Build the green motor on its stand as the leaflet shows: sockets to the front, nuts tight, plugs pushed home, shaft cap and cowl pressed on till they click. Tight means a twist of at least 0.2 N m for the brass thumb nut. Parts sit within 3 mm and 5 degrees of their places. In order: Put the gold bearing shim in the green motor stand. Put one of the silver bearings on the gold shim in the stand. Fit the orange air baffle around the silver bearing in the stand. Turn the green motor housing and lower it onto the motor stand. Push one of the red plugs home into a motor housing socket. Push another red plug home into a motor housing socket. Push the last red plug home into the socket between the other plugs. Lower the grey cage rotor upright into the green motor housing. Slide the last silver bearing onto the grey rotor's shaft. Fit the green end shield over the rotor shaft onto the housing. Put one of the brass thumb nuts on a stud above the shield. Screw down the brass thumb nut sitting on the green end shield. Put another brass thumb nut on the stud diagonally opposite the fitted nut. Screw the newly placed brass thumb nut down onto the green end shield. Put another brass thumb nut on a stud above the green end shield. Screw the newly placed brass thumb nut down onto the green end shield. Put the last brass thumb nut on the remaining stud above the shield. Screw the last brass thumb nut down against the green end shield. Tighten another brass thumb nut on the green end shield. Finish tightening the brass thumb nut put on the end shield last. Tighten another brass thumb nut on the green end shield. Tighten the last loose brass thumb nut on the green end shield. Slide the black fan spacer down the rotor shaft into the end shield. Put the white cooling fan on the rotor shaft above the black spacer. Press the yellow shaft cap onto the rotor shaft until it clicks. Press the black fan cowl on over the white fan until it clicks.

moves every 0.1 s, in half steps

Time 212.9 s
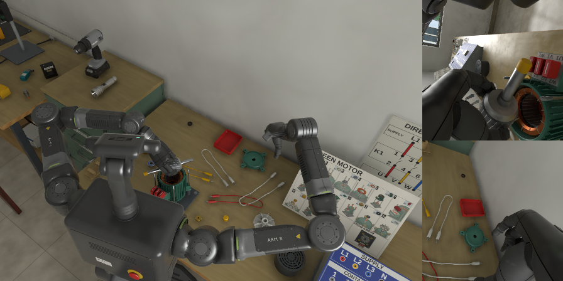C549 R565720437500600500474500597046t515505624i515589626m506544574r490540566l478539560e583699342 L471749435544587523454500589050t517485625i525420625m507420625r490457556l478458551e365710454

R487494494500496500500t500513500i500489500 L503470499489492519500
R467486490500492500500t500511500i500488500 L502468501488490521500
R449478486500488500500t500509500i500488500 L502466501487488523500
R441476484500486500500t500508500i500494500 L500468500487488523500
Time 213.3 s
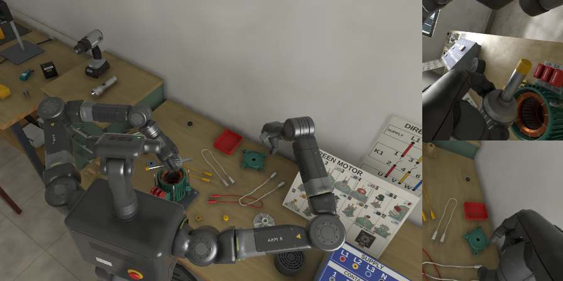C549 R560718435500600500469500595025t515519624i515574626m506544574r490540566l478539560e583698342 L472745435529594517448500586050t516485625i525420625m507419625r490457556l478458551e372704455

R439476485500484500500t500502500i500495500e499494502 L501468498486488522500e533470504
R439476485500484500500t500502500e497486507 L502468501486490522500e531472503
R439476485500484500500t500503499i500493499l500500499e496484509 L504468502484490521500e533474504
R441476484500484500500t501513497i502485496m500500497r500501498l501500497e496484509 L502470501484488521500e530478501
